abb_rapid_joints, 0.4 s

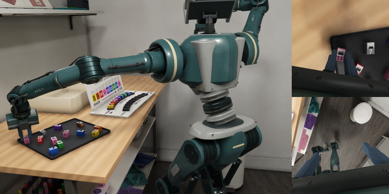R joints -21 137 33 98 -47 87 -150, 416 -296 1136, 0 0 -100, 0 -100 0, 110. L joints 72 102 -100 56 127 -59 -57, 244 766 850, 34 0 -94, 2 -100 1, 19. Torso joints 356. Base. Camera -886 775 1314, 85 -43 -29, -46 -89 -4
T_ROB_R: MoveAbsJ [-20.7,136.9,33.3,98.5,-46.8,87.4,-150.2], vmax, fine, tool0;
T_ROB_R: g_MoveTo 110.0;
T_ROB_L: MoveAbsJ [72.3,102.0,-99.6,55.6,126.9,-58.7,-56.6], vmax, fine, tool0;
T_ROB_L: g_MoveTo 19.4;
Set_torso [355.7];
Set_base [0.0,0.0,0.0];

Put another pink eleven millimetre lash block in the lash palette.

T_ROB_L: MoveAbsJ [71.8,103.7,-94.7,57.1,123.2,-61.7,-54.3], vmax, fine, tool0;
T_ROB_L: g_MoveTo 15.5;
